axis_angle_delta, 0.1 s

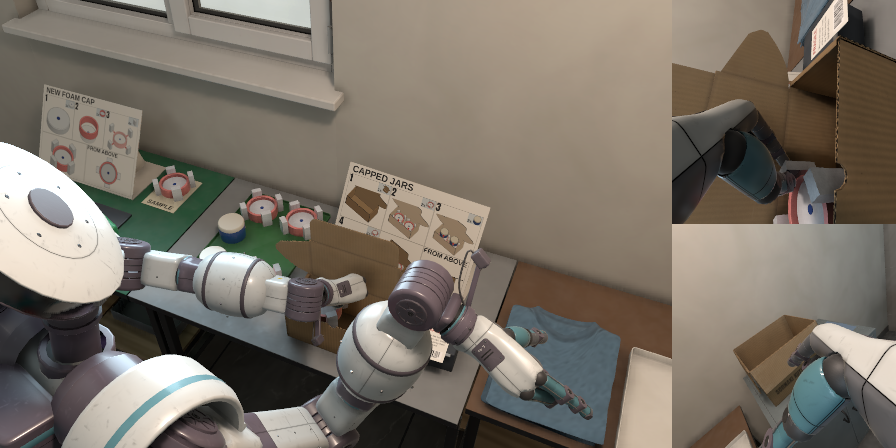R 513 -535 531, 65 -49 -58, -61 -79 0, 83, tips 21 -14 152, 22 125 154, 8 54 93. L 703 57 126, 41 51 -76, -85 52 -11, 1, tips 22 -43 153, 24 -74 155, 9 -55 83. Base. Camera -129 -640 1376, 56 48 -68, 63 -77 -2

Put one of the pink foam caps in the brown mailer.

right position: 0.0 0.0 0.0; gripper: 8.4; thumb: 0.0 0.0 0.0; index: 0.0 0.4 -0.2; middle: 0.0 0.0 0.0
left position: -0.1 0.1 -3.2; rotation: -0.43 -0.33 -0.84 0.1; gripper: 0.0; thumb: 0.0 -0.4 -0.1; index: 0.1 0.3 -0.1; middle: 0.0 0.0 0.0
base: 0.0 0.0 0.0
